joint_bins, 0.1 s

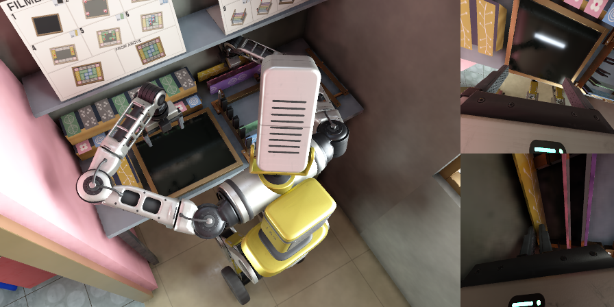R joints 76 27 -73 53 -118 71 -58, 670 -248 888, 39 -5 -92, -91 9 -39, 9. L joints 110 44 -91 108 108 -98 65, 403 167 1053, 0 0 -100, 0 -100 0, 110. Torso joints 386. Base. Camera -214 311 2049, 39 -25 -89, -56 -83 -1

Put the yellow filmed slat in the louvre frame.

129 128 128 129 129 130 128 17 128 128 128 128 128 128 128 255 128 128 128 128
